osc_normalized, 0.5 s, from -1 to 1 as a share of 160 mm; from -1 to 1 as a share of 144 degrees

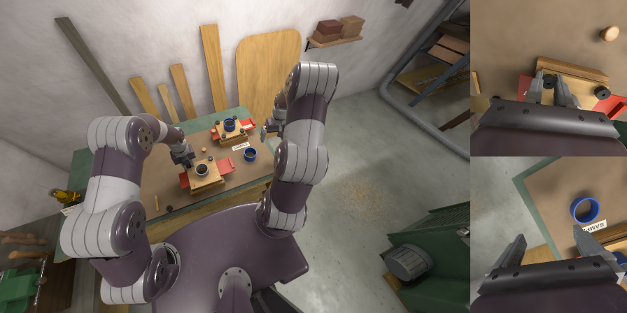R 404 -390 998, 1 0 -100, 23 97 0, 94. L 447 45 938, 0 0 -100, 6 -100 0, 25. Base. Camera 7 -28 1615, 50 -20 -84, -37 -93 0

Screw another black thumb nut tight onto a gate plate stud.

[0.000, 0.000, 0.000, 0.000, 0.000, 0.000, -1.00, 0.001, 0.000, 0.000, 0.000, 0.003, -0.012, 1.00, 0.000, 0.000, 0.000]
